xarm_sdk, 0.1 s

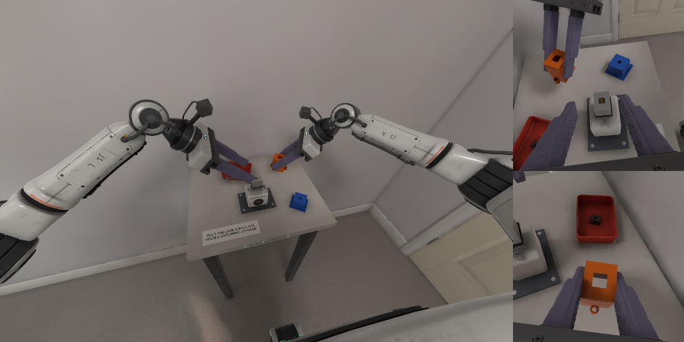R 589 -194 862, 30 56 -77, 88 -47 0, 37. L 501 -66 933, 5 -69 -72, -100 -6 0, 59. Base. Camera 150 -18 1270, 70 -16 -70, -22 -98 0
right.set_servo_cartesian([589.3, -193.7, 861.9, 179.8, -39.8, 62.0])
right.set_gripper_position(243)
left.set_servo_cartesian([501.3, -66.0, 932.8, -179.7, -44.1, -86.5])
left.set_gripper_position(391)
base.move(0.0, 0.0, 0.0)

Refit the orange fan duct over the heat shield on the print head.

right.set_servo_cartesian([573.0, -173.8, 904.9, 179.8, -39.8, 67.5])
right.set_gripper_position(183)
left.set_servo_cartesian([502.1, -17.5, 946.0, -179.9, -43.0, -79.4])
left.set_gripper_position(531)
base.move(-0.1, 0.0, 0.0)
